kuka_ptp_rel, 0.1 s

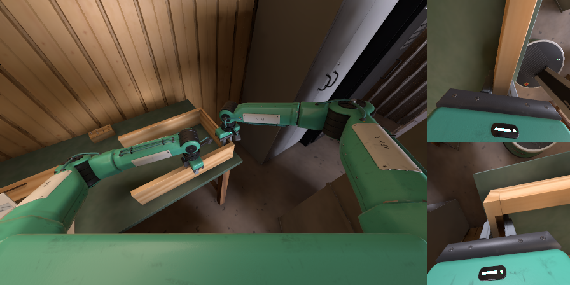R joints 83 22 -103 86 -96 74 -145, 616 -65 867, 0 0 -100, -51 86 0, 22. L joints 54 31 -74 113 60 -97 16, 472 89 853, 0 1 -100, -86 -51 0, 22. Torso joints 672. Base. Head 0 50. Camera 134 0 1458, 64 0 -77, 0 -100 0

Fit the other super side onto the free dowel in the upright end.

R: GRIP(0.0)
L: GRIP(0.0)
